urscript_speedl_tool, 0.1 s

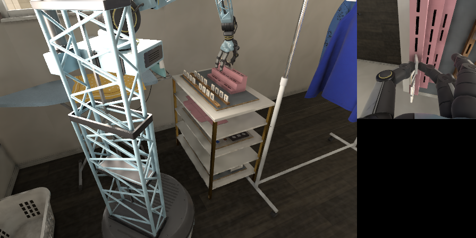R 357 540 1486, 15 98 10, -91 17 -37, 2, tips 0 -14 175, 30 94 176, 0 11 178, -30 94 176. Base. Camera 709, -2 57 82, 100 4 0

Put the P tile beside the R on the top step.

speedl(in_tool([0.004, -0.001, 0.000, 0.00, 0.00, 0.00]), a=5)
rq_move(250)
set_thumb([0.000, 0.000, 0.000])
set_index([0.000, 0.000, 0.000])
set_middle([0.000, 0.000, 0.000])
set_ring([0.000, 0.000, 0.000])
set_base([0.000, 0.000, 0.00])
